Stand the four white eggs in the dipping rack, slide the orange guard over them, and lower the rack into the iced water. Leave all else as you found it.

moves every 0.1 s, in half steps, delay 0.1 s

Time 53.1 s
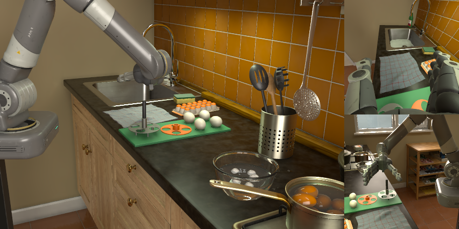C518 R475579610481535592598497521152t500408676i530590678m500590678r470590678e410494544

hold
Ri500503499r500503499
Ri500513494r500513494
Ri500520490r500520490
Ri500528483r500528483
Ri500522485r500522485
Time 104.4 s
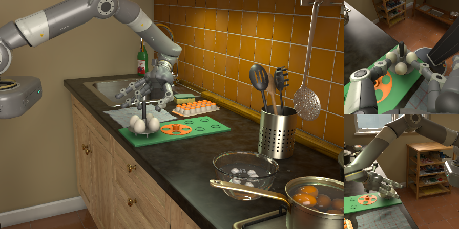C518 R480605591471561427407501538052t500461676i530624657m500537678r470624657e441510582

R500544498500500502500m500499500
R498536500t500503500i500499502m500495499r500498502
R500526500i500501500m500497500r500501500
R500516500t500505500m500495500
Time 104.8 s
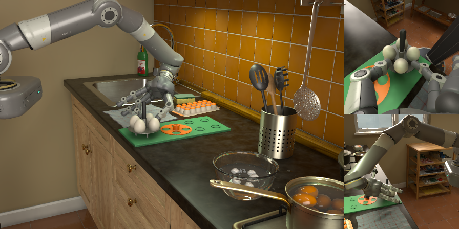C518 R480613591470561426407500538049t500462676i530625657m500534678r470624657e443516584

R500506500t500505500m500496500
R500502500m500495500
Rt500504500m500496500
Rt500501500i500499500m500499500r500501499
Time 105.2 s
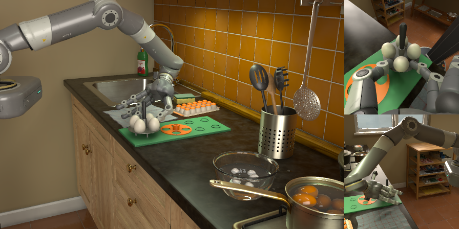C518 R480614591470561426407500538040t500467676i530625657m500530678r470624658e443517584

Rt500503499i500498502m500495498r500499501
Rt500506498i500494505m500490497r500495504
Rt500507498i500492506m500489497r500491507
Rt500508498i500491507r500491507
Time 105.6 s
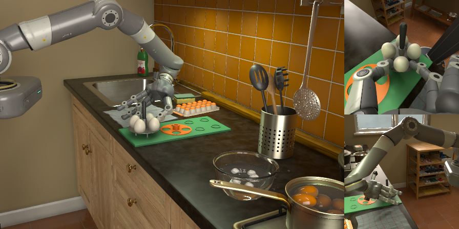C518 R480614591470561427407500538037t500468675i530617664m500528677r470617663e443517583

R500496500504500501500i500492506r500492506
R500492498508500499500i500492505r500492505
R499490496517500494500i500492505m500489497r500492505
R497492494525500491500i500492505r500492505e503456430
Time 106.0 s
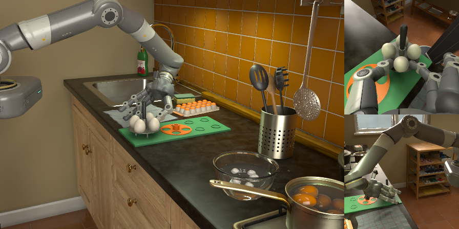C518 R480613590472566431407500538037t500468675i530608670m500528677r470608669e443513579

R497492492532500490500i500492505r500492505e503454414
R497494492534502490500i500493504r500492504
R499496494532502490500
R499498496527500491500
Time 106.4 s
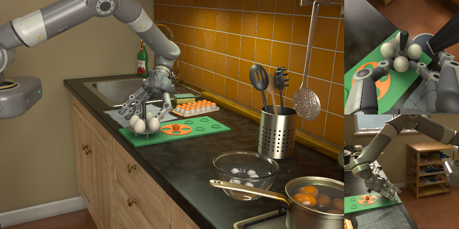C518 R480613589478583449407498538037t500468675i530600675m500528677r470599674e443503560

R498500498517500496500i500498501r500496502
R498504498508500499500t500505499i500499500m500492498r500497501
R500504500504500499500t500502500m500497500r500499500
R500502500t500499500i500501499m500501500r500502499
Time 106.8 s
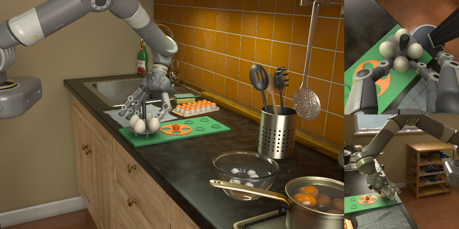C518 R480613589480587456407498537038t500468675i530598675m500529678r470596676e442500554

R500502500t500498500m500502500
Rt500497500i500501500m500503500
Rt500496500m500504500
hold
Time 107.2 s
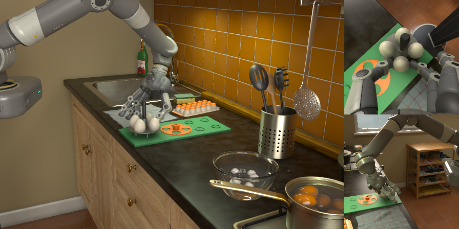C518 R480614589480588456407498537046t500464676i530600675m500533678r470598675e442500554

Ri500508495m500503500r500509495
R500494500i500515491m500503500r500516491
R500476500t500499500i500519487r500516490
R502458500500508502500i500515489r500516489
R510446499498528504500i500510491r500512491
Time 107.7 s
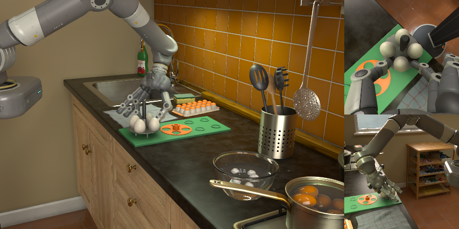C518 R480610589480588456408497538050t500463676i530615665m500535678r470613666e440498554

R520444499493550505500i500507494r500508493
R528456500493566507500e517528508
R534468500493572507500t500505500m500496500r500502498e526544503
R539476497493574509500e524550501
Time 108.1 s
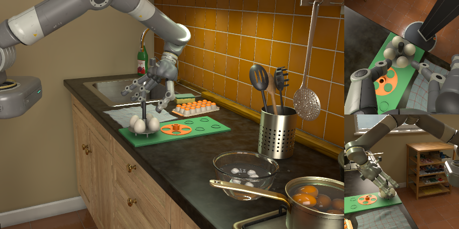C518 R484599590460585466431496572050t500462676i530624657m500536678r470620661e443503555

R538478499495572509500m500496500e526552499
R540484499497570510500t500504500m500496500
R541490497499570510500t500501500
R539496497501568510500m500500501
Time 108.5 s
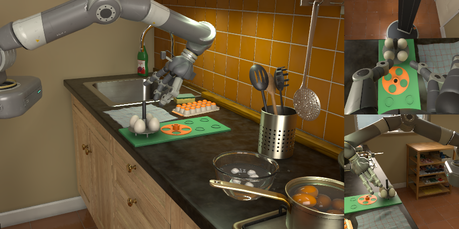C518 R493594590441580491479496598040t500468676i530624657m500531678r470621660e448514554

R537502495503566508500t500501500m500498500
R533508496503566508500t500500501m500499500
R531512496505564509500t500502500m500496499
R527518497505562507500t500501500m500499500
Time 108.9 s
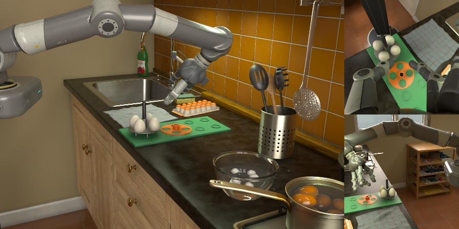C518 R502595590440575527536495593038t500468676i530624657m500529678r470622660e451521544

R523524497505562505500r500504496
R519530496507560505500
R514536498508552503500e480492421
R508540499504538501500r500505496
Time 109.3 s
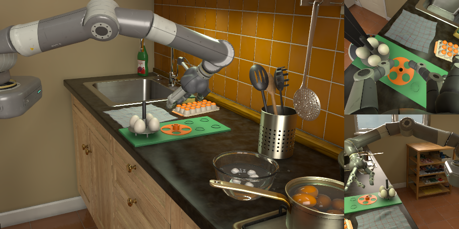C518 R506600590452571551569494572036t500469676i530624657m500528678r470622660e448520528

R504536501502522500500
R502524500502510498500r500503497
R500514500
hold
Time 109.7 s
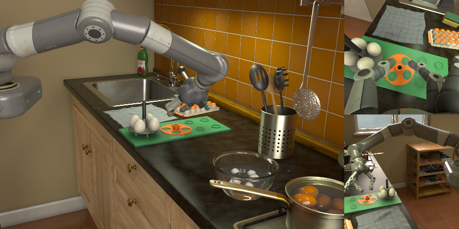C518 R507607590460570559579493561036t500469676i530624657m500528678r470625656e447521524

R500502500
hold
hold
hold
R498514500
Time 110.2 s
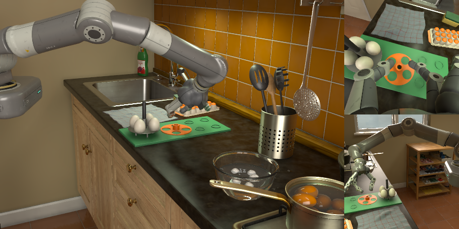C518 R507607590461570559579493561036t500469676i530624657m500528678r470625656e447521524

R498530498
R498540498
R500544500t500503500m500498500
R500538500t500503499i500499501m500496499r500498502
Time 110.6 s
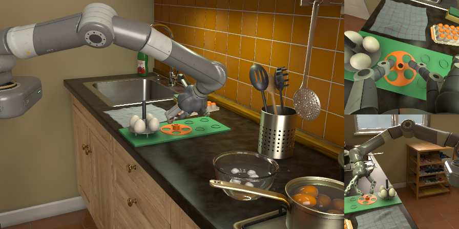C518 R507615590461570559579493561036t500469676i530624657m500528678r470625656e448525524

R500528500t500503500i500501500m500497500r500500501
R500514500t500505500m500496500
R498506500m500496501
Rt500504500m500496500
